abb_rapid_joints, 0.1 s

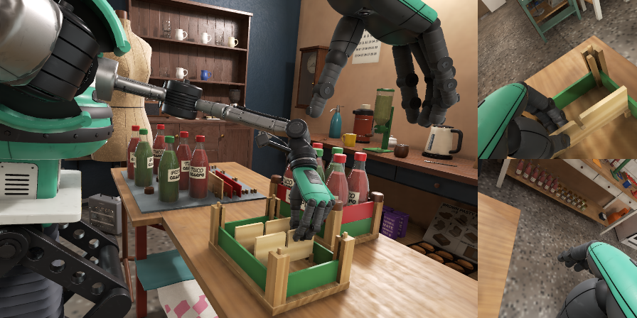R joints 69 118 -40 130 -87 73 -138, 354 -423 359, 0 1 -100, 94 -35 -1, 96, tips 15 -12 123, 21 106 124, 4 106 125, -13 107 122, -28 104 102. L joints 84 -6 -94 50 114 -58 -44, 470 -191 92, -16 3 -99, 5 100 2, 1, tips 16 -38 125, 24 -55 125, 6 -53 125, -10 -43 56, -22 -42 51. Torso joints 264. Base. Camera 78 -663 368, 45 87 -21, 89 -45 6
T_ROB_R: MoveAbsJ [69.1,117.7,-39.7,130.0,-87.3,73.3,-137.7], vmax, fine, tool0;
T_ROB_R: g_MoveTo 96.0;
T_ROB_R: Set_thumb [15.0,-12.0,123.1];
T_ROB_R: Set_index [21.1,105.7,124.2];
T_ROB_R: Set_middle [4.0,106.2,125.3];
T_ROB_R: Set_ring [-12.5,106.7,121.6];
T_ROB_R: Set_little [-28.2,104.4,102.2];
T_ROB_L: MoveAbsJ [84.1,-5.8,-93.8,50.2,114.1,-58.3,-44.3], vmax, fine, tool0;
T_ROB_L: g_MoveTo 1.4;
T_ROB_L: Set_thumb [15.6,-37.9,125.5];
T_ROB_L: Set_index [24.0,-55.2,125.4];
T_ROB_L: Set_middle [6.4,-53.4,125.1];
T_ROB_L: Set_ring [-10.3,-43.0,56.0];
T_ROB_L: Set_little [-22.0,-41.9,50.7];
Set_torso [264.3];
Set_base [0.0,0.0,0.0];

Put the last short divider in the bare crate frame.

T_ROB_R: Set_thumb [14.9,-11.9,123.1];
T_ROB_R: Set_index [21.1,105.6,124.3];
T_ROB_R: Set_middle [3.9,106.2,125.3];
T_ROB_R: Set_ring [-12.6,106.7,121.6];
T_ROB_L: MoveAbsJ [83.7,-6.1,-94.0,49.8,113.9,-58.1,-44.2], vmax, fine, tool0;
T_ROB_L: g_MoveTo 0.0;
T_ROB_L: Set_thumb [16.5,-51.9,120.5];
T_ROB_L: Set_index [22.8,-49.6,123.5];
T_ROB_L: Set_middle [5.9,-46.5,121.9];
T_ROB_L: Set_ring [-10.7,-42.4,55.8];
T_ROB_L: Set_little [-21.3,-41.1,51.5];
Set_base [0.0,0.1,0.0];
